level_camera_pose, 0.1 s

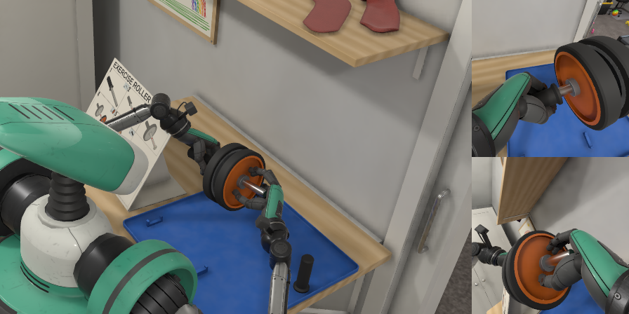R 115 901 1186, -69 11 72, 58 -51 63, 51, tips 15 14 124, 23 80 126, 6 79 125, -10 39 65, -21 39 59. L 31 944 1264, 26 78 -57, -79 -16 -59, 0, tips 15 -43 122, 20 -52 123, 4 -47 122, -12 -52 119, -27 -51 109. Base. Camera 2026, 6 57 82, 99 -10 0
R529725547431511572558449563051t500500500i500500500m500500500r500500500l500500500 L508736566526578443421484441000t500500500i500500500m500500500r500500500l500500500 B500500500

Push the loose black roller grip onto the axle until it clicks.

R529725546431511572558448563051m500500501r500501501l500500499 L508736566527578443421484441000t504478490i500519490m500503498
